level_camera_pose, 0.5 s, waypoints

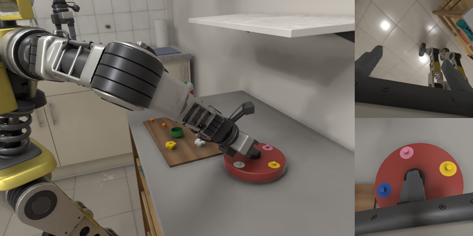R 188 398 648, 65 66 38, 51 0 -86, 0. L -509 127 1256, 0 100 0, 73 0 -69, 110. Base. Camera 450, -3 40 92, 100 7 0
R547599412565566538551500414000 L373532564500600500573500431110 B500500500

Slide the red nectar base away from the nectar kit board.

R533601405565568533546500411000 B500500501
